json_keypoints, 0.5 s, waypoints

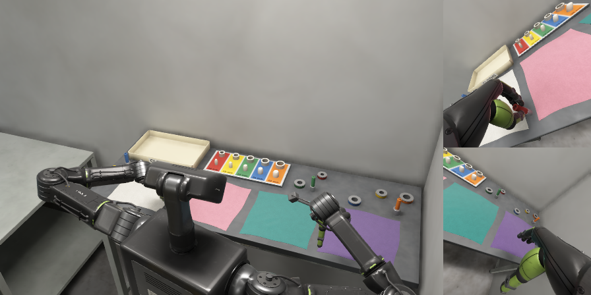R 438 -221 166, 0 0 -100, 100 0 0, 96, tips 15 -12 123, 21 106 124, 4 106 125, -13 107 122, -28 104 102. L 387 415 63, 0 0 -100, -95 -30 0, 7, tips 15 -34 124, 24 -55 125, 7 -57 125, -10 -40 59, -21 -40 54. Base. Camera -520 -522 1172, 67 48 -57, 56 -83 -5
{"right": {"points": [438.5, -221.1, 285.8, 380.2, -221.1, 165.9, 496.2, -221.1, 165.7], "thumb": [14.9, -12.0, 123.1], "index": [21.1, 105.6, 124.3], "middle": [3.9, 106.3, 125.3], "ring": [-12.6, 106.7, 121.6], "little": [-28.2, 104.3, 102.2]}, "left": {"points": [387.1, 415.0, 183.4, 374.0, 410.5, 63.4, 399.5, 418.6, 63.3], "thumb": [15.3, -34.0, 123.8], "index": [24.1, -55.0, 124.9], "middle": [6.6, -56.6, 125.1], "ring": [-9.6, -40.1, 59.1], "little": [-21.2, -40.0, 53.7]}, "base": [0.0, 0.0, 0.000]}

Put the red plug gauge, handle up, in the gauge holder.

{"right": {"points": [438.4, -221.1, 285.9, 380.3, -221.0, 166.0, 496.3, -221.0, 165.8]}, "left": {"points": [390.4, 408.2, 237.7, 380.3, 405.0, 117.7, 399.6, 410.2, 117.7], "thumb": [16.3, -46.0, 120.3], "index": [22.7, -50.1, 123.2], "middle": [5.6, -50.1, 121.6], "ring": [-10.1, -41.5, 56.4], "little": [-21.1, -40.9, 52.1]}}
